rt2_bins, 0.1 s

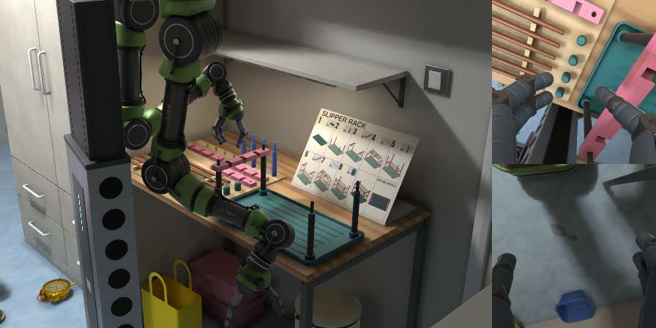R 152 -407 -21, 0 0 -100, 100 0 0, 126, tips 0 -75 146, 12 74 147, -12 74 147. L 391 223 207, -1 6 -100, 53 -84 -6, 45, tips 0 32 146, 12 -30 147, -12 -31 147. Base. Camera -502 -1652 1007, 42 82 -39, 89 -45 0

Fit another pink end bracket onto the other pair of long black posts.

0 128 128 128 128 128 128 0 128 128 128 128 128 128 128 128 128 131 144 122 128 126 144 163 128 128 128 128 128 128 128 128 128 128 128 128
